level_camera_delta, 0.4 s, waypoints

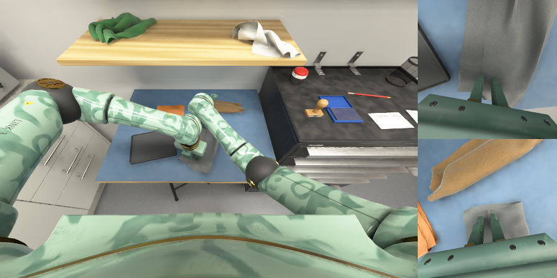R -6 545 427, 10 93 36, 96 1 -30, 16. L -65 546 253, 1 100 2, 94 0 -35, 17. Base. Head 0 58. Camera 1381, 0 85 53, 100 0 0

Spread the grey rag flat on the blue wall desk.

R493502500500500500496 L495502503498500501494 B500500500
